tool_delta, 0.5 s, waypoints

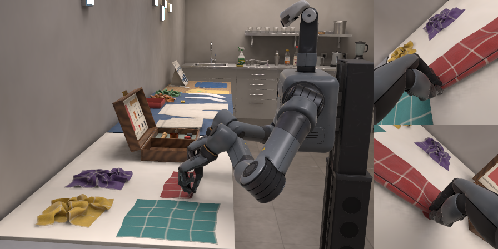R 47 534 1647, -1 100 -2, -100 -1 10, 0, tips 16 35 124, 24 50 125, 6 50 125, -14 43 56. L 20 534 1411, 1 100 1, 100 -1 -9, 0, tips 17 -36 124, 24 -51 125, 6 -50 123, -14 -43 56. Base. Camera 1415, 0 21 98, 100 -1 0

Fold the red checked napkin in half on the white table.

R500530456t503527488i499485493m500488493r500500500 L501470455500500500500t504470487i499517493m500510494r500500500 B500500500
